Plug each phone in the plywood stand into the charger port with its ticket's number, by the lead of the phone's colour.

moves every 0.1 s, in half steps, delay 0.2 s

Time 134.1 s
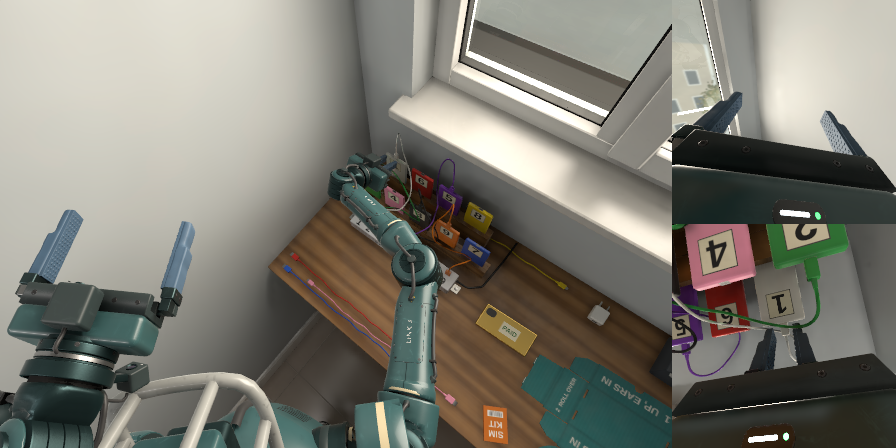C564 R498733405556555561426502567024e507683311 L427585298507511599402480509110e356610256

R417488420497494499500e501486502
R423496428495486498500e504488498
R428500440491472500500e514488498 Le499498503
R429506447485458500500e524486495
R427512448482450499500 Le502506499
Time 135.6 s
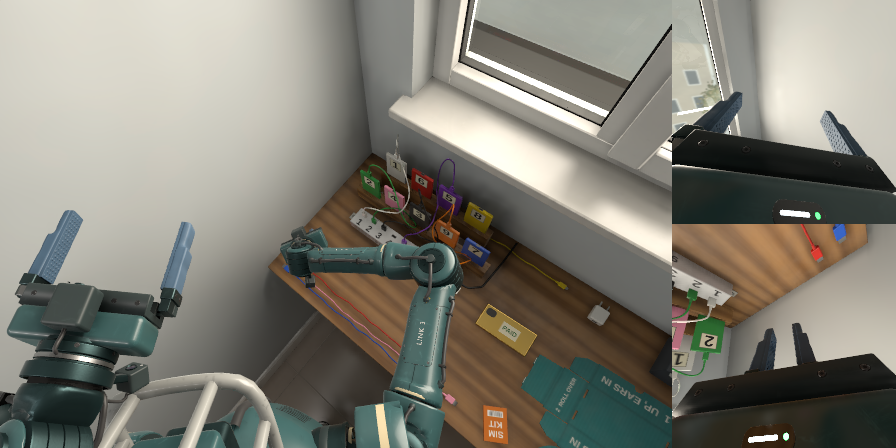C564 R437747359485579560407509464024e515679309 L427585298507511599402480509110e356609256

R461578483484450499500e479522503
R472574487487458500500e477528502
R481566491492468502500e478526501
R489558496494480501500
R494546501
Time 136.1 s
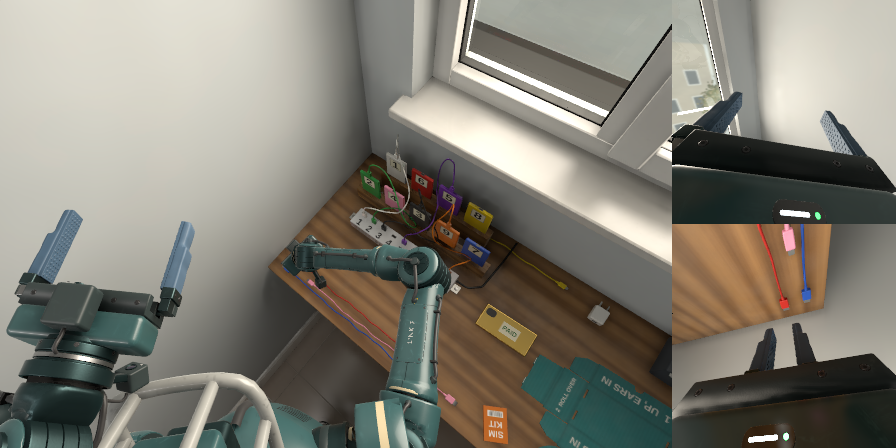C564 R426767354463586536432502427024e510686310 L427585298507511599402480509110e356610256

R498530501
R500516500
R500506500
hold
hold
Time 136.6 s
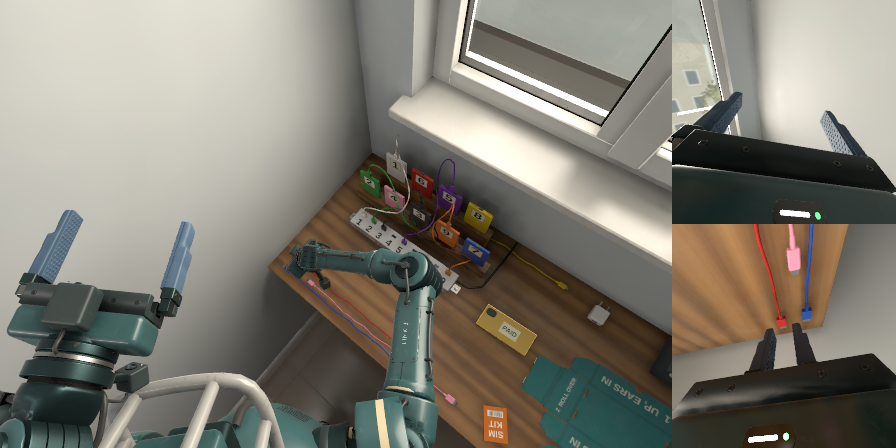C564 R425776354461587531437500423024e506691310 L427585298507511599402480509110e356610256

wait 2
R498506505500500500509
R493514510500502500500
R487528515500506500500
R483536521500508500500
R485536520500506500500
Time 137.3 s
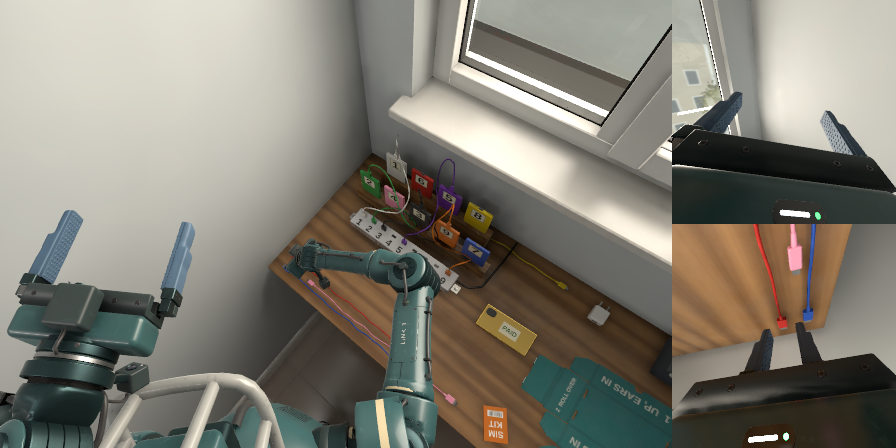C564 R425778355462587532436500423033e505693310 L427585298507511599402480509110e356610256

R487528515
R493518508
R495508504
hold
hold
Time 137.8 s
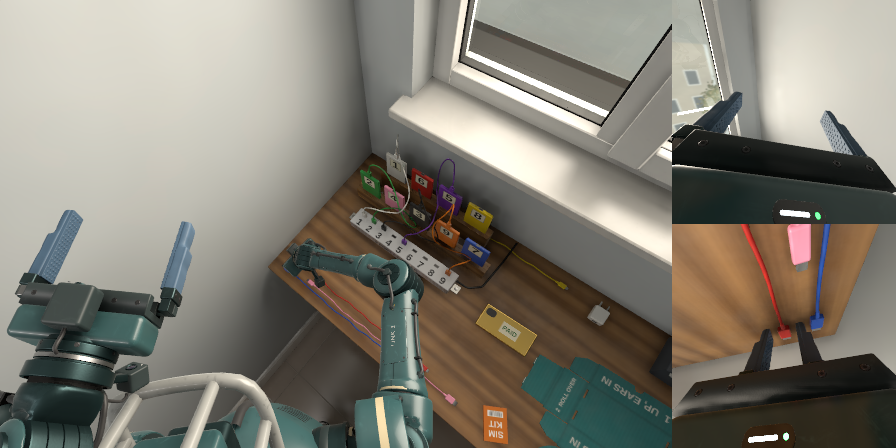C564 R421785359463587533433500426033e497699309 L427585298507511599402480509110e356610256

R498506501501500502467
hold
hold
hold
hold
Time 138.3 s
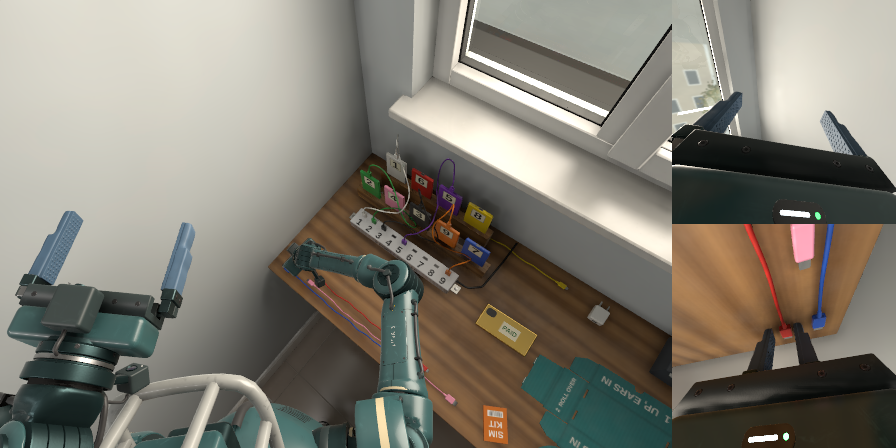C564 R421785360463586534433501426023e497699309 L428585298507511599402480509110e356610256

hold
hold
hold
hold
R501494497
R505480496
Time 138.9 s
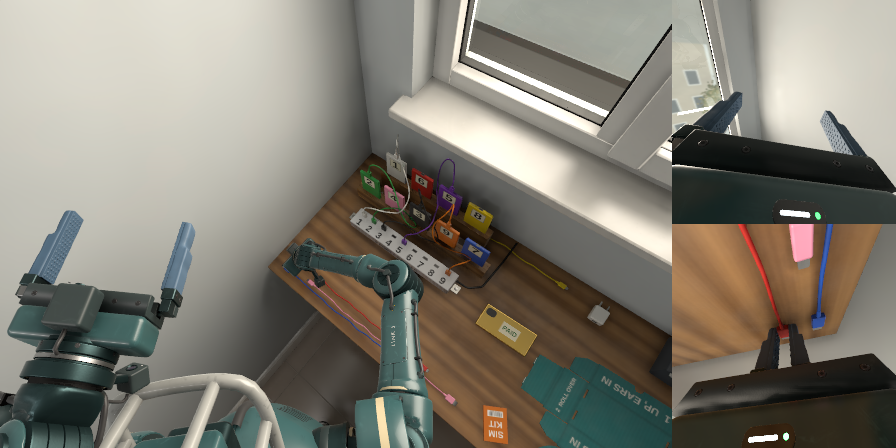C564 R421785360463586534433500426015e497699309 L427585298507511599402480509110e356610256

R519456498502498499500e530464508
R533442496507494497500e547450507
R549442497519484493500
R560450497531476490500
R572456498537472481500
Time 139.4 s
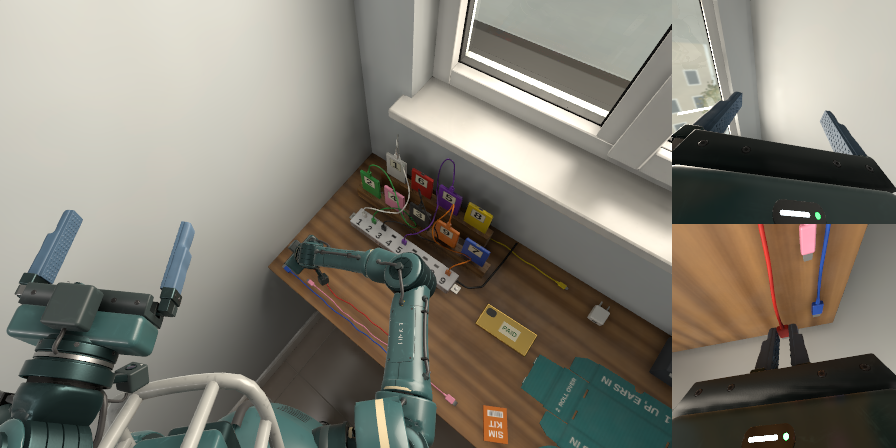C564 R426776359463585536436504424015e503693310 L427585298507511599402480509110e356610256

R582460497539474471500
R590468494536476464500
R592474495533478456500e548462485
R591480493526482451500e533456489
R589484492520486447500
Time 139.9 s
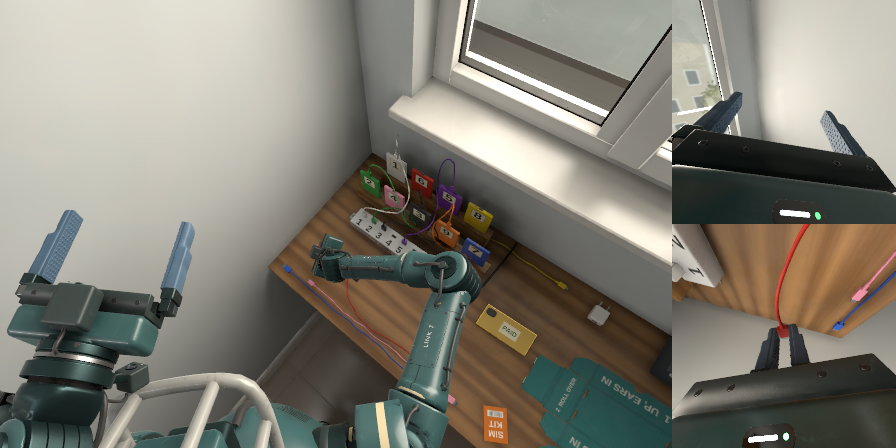C564 R448765358472578555462544418015e522684306 L427585298507511599402480509110e356610256

R586488491514486445500e518480492
R584488490511486442500e522492490
R578492488506488442500e514504491
R575494490502488442500e508510494
R570496490500488443500e509508496
